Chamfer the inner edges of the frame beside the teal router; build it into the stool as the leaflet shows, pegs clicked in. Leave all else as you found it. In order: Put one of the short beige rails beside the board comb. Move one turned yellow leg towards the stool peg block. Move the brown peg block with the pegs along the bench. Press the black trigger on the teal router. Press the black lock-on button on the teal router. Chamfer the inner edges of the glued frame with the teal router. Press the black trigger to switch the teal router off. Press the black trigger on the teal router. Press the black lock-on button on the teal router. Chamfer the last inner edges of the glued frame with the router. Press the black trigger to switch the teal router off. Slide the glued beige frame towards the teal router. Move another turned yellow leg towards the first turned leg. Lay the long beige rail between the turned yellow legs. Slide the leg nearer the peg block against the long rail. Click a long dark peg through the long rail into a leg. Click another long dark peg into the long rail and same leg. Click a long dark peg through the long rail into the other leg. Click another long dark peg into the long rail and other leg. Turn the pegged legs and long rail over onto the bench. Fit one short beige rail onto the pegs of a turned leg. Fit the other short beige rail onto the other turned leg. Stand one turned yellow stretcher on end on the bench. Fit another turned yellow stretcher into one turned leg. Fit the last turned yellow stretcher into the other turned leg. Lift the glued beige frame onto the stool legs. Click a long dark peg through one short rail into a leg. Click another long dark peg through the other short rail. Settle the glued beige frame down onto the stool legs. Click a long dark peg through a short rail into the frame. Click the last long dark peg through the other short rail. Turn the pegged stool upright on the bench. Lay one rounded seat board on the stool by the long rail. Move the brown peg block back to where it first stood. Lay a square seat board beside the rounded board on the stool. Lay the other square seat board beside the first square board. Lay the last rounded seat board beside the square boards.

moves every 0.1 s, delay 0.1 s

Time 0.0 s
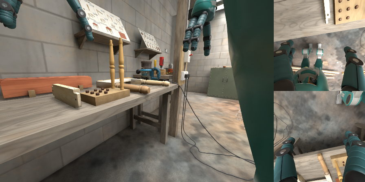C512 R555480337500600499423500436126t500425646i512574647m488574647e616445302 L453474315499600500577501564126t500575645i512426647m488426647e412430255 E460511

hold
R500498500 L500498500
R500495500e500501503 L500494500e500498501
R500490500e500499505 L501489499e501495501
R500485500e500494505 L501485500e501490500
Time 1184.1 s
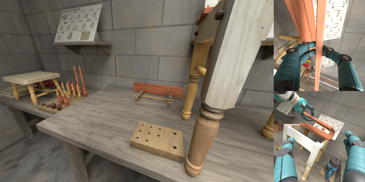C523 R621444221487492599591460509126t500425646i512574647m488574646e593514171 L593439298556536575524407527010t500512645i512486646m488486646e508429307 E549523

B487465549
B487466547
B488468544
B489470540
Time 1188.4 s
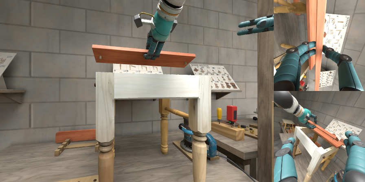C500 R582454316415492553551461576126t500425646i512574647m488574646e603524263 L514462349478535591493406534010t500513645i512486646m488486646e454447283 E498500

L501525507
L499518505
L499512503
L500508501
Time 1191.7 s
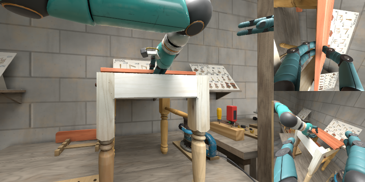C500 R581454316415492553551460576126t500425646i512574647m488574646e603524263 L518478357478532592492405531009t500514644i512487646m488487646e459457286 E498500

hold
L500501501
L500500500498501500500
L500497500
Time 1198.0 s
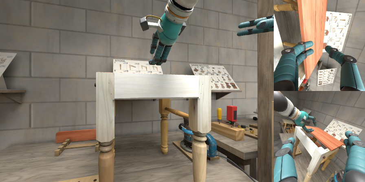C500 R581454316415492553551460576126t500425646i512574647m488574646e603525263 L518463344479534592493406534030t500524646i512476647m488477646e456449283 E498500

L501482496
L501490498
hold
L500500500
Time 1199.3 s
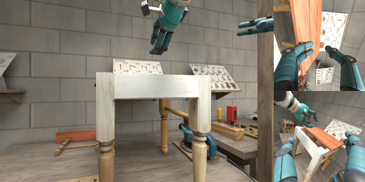C500 R581454316415492553551460576126t500425646i512574647m488574646e603525263 L518456343479534592493406534029t500524646i512477647m488477646e457444282 E498500

L490498500501500493500
L480495500503501486500
L470494500503502481500
L465493501502503477500
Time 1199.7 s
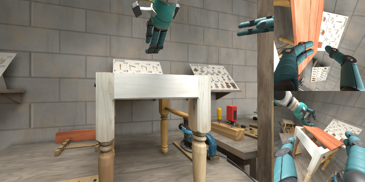C500 R582455316415492553551460576126t500425646i512574647m488574646e603525263 L512455342485534593481407531029t500524646i512477647m488477646e450445283 E498500

L462494502500502474500
L461495503498501474500
L460497504496501475500
L460499505494500475500e452517490
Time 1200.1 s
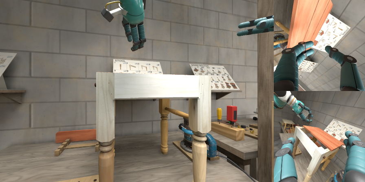C500 R582454316415492553551460576126t500425646i512574647m488574646e603525263 L496452343502538593447422533029t500524646i512477647m488477646e427452284 E498500

L460500504493499475500
L459501504493499475500
L459504504493498475500
L459505503492498476500
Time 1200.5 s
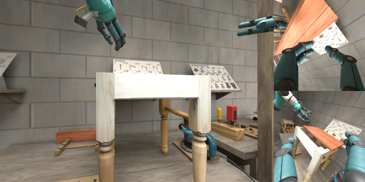C500 R582455316415492553551460576126t500425646i512574647m488574646e603525263 L478453345517544588422451539029t500524646i512477647m488477646e406461278 E498500

L458505503492497476500
L458507503492496476500
L458509502491495477500
L458510501491495477500
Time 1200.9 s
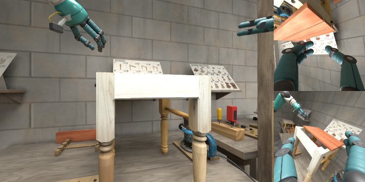C500 R582454316415492553551460576126t500425646i512574647m488574646e603525263 L460456346529546584408488539029t500524646i512477647m488477646e390470269 E498500

L458512500491494476500
L457514500490493477500
L457514499490493478500
L457515498491492478500
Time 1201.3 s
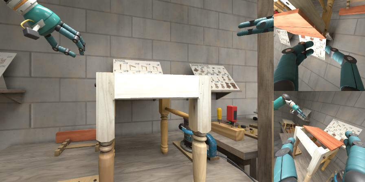C500 R582454316415492553551460576126t500425646i512574647m488574646e603525263 L441461346538546580408527528029t500524646i512477647m488477646e379478257 E498500

L458517496491490478500
L457519495490489478500
L458520495490489479500
L458522494490488480500
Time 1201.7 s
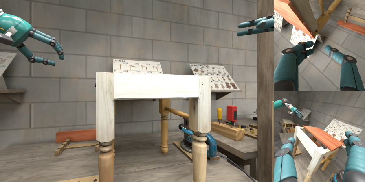C500 R582454316415492553551460576126t500425646i512574647m488574646e603525263 L422469344542544580420559509029t500524646i512477647m488477646e371485244 E498500

L459523493490487481500
L459524492490486481500
L459526490489486481500
L459527490489485482500
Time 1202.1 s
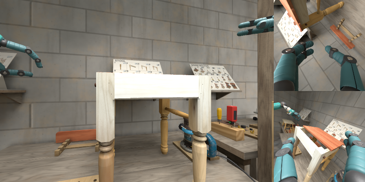C500 R582455316415492553551460576126t500425646i512574647m488574646e603525263 L403479341539544581442580484029t500524646i512477647m488477646e366491232 E498500

L461527489489484484500
L462529488488483485500
L462530487488482485500
L463531486488482485500
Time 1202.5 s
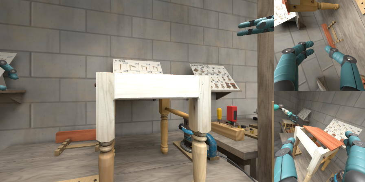C500 R582454316415492553551460576126t500425646i512574647m488574646e603525263 L386492336530549582471586458029t500524646i512477647m488477646e364495222 E498500

L463532486488481487500
L464533485487481488500
L467533484487481489500
L467534484486480490500
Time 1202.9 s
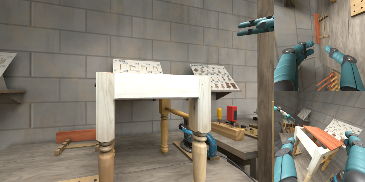C500 R582454316415492553551460576126t500425646i512574647m488574646e603525263 L369506329518559578504579439029t500524646i512477647m488477646e363496213 E498500

L468534484486480490500
L470535484486480491500
L471537483485480492500
L471537483485480493500
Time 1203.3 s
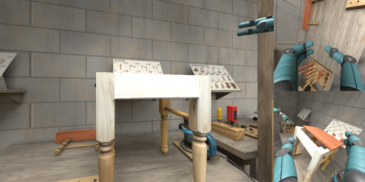C500 R581454316415492553551460576126t500425646i512574647m488574646e603525263 L355522321506573568535562430029t500524646i512477647m488477646e362495210 E498500

L473538483485480494500
L475540483484480494500
L477540484484481495500
L479541485484481495500
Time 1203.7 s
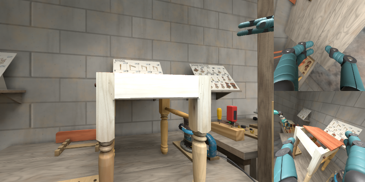C500 R581454316415492553551460576126t500425646i512574647m488574646e603525263 L343540313496587549562541432029t500524646i512477647m488477646e362495212 E498500

L481544486483481494500
L484544488483482494500
L489538492486486495500
L494529495490490497500
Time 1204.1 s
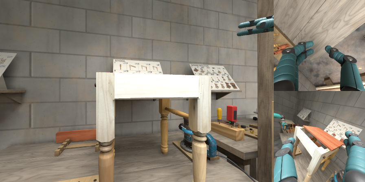C500 R581455316415492553551460576126t500425646i512574647m488574646e603525263 L334559307494597524582518445029t500524646i512477647m488477646e365500222 E498500

L497516497494494498500
L499505499
hold
hold
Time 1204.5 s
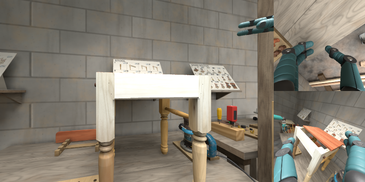C500 R581454316415492553551460576126t500425646i512574647m488574646e603525263 L333565306495599516586512450029t500524646i512477647m488477646e368503229 E498500

hold
B500502498
B501505493
B502509488
B503512483
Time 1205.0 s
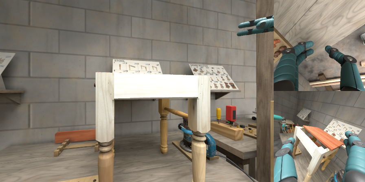C500 R582455316415492553551460576126t500425646i512574647m488574646e603525263 L333565306495599516586513450029t500524646i512477647m488477646e367503229 E498500

B504516478
B505519474
B506522470
B507525466
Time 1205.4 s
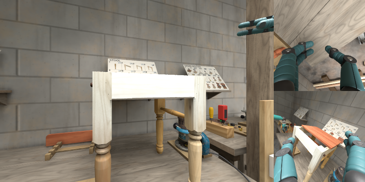C500 R582455316415492553551460576126t500425646i512574647m488574646e603525263 L333565306495599516586513450029t500524646i512477647m488477646e367503229 E498500

B508527462
B509529458
B509532455
B509534453
